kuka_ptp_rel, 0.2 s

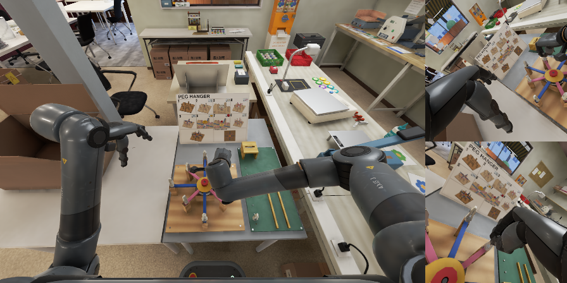R joints 59 39 -98 108 8 -83 119, 530 -32 149, 21 -3 -98, 95 -23 22, 0, tips 16 41 122, 24 50 123, 6 59 125, -14 43 57. L joints 6 20 4 140 31 -107 2, 460 253 342, -1 1 -100, -94 34 1, 96, tips 17 13 122, 29 -106 123, 6 -107 125, -18 -107 121. Torso joints 745. Base. Head 0 49. Camera 129 0 755, 66 0 -75, 0 -100 0

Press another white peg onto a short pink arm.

R: PTP_REL {A1 0.01, A2 0.03, A3 0.06, A4 -0.01, A5 0.04, A6 0.03, A7 -0.07}
L: PTP_REL {A1 -0.02, A2 0.00, A3 -0.03, A4 -0.08, A5 -0.03, A6 0.07, A7 -0.03}
